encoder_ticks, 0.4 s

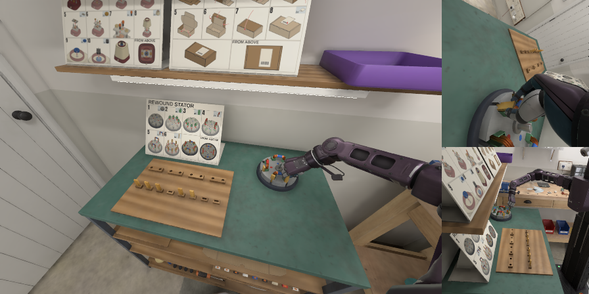R joints 96 71 -115 85 131 -52 -103, 489 -334 941, 33 -6 -94, 0 100 -6, 6, tips 13 25 104, 13 51 105, 6 38 56, -9 35 50, -18 34 45. Torso joints 688. Base. Head -7 39. Camera 135 -14 1420, 77 -10 -63, -13 -99 0
3144,2860,743,3020,3540,1453,881,6,13,25,104,13,51,105,6,38,56,-9,35,50,-18,34,45,688,0,0,2048,1965,2496

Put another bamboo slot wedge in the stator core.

3107,2858,756,2994,3582,1455,833,0,14,31,103,14,46,104,6,38,55,-9,35,49,-18,34,45,688,0,0,2048,1967,2497
